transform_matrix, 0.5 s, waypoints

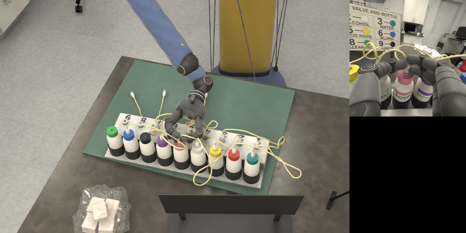R 1100 -244 179, 96 -27 -11, -26 -96 9, 0, tips 0 -13 158, 15 6 159, -15 13 160. Base. Camera 2120 -38 1548, -63 -13 -77, -10 99 -8
matrix: 0.126 -0.264 0.956 1.100 0.057 -0.960 -0.272 -0.244 0.990 0.089 -0.106 0.179; gripper: 0.000; thumb: 0.000 -0.013 0.158; index: 0.015 0.006 0.159; middle: -0.015 0.013 0.160
base: 0.000 0.000 0.000

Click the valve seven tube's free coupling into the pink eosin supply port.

matrix: 0.119 -0.264 0.957 1.101 0.060 -0.960 -0.272 -0.245 0.991 0.090 -0.098 0.178; thumb: 0.000 -0.004 0.153; index: 0.015 0.002 0.156; middle: -0.015 0.004 0.155
